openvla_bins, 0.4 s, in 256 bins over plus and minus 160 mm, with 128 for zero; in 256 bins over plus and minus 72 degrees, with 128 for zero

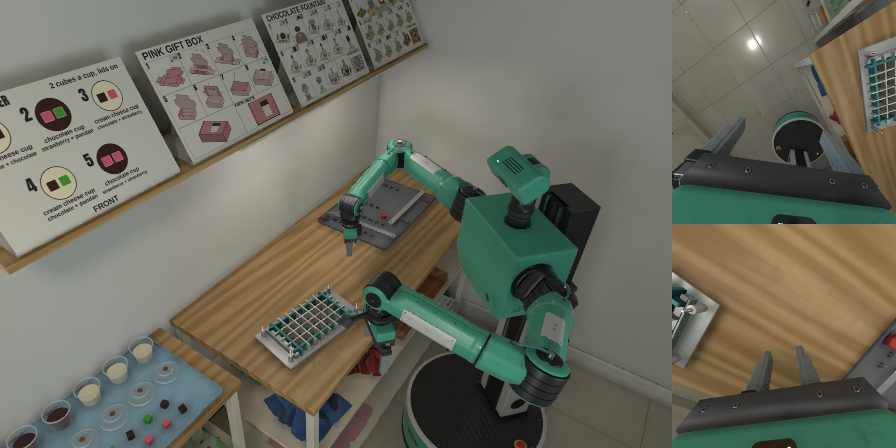R 50 100 1943, -2 81 58, -6 -58 81, 34. L 102 320 1278, -2 81 59, -25 -58 78, 110. Base. Camera 1329, 2 -81 -59

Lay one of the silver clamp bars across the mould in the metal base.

144 87 186 128 142 139 79 128 128 128 128 128 128 255 128 128 128
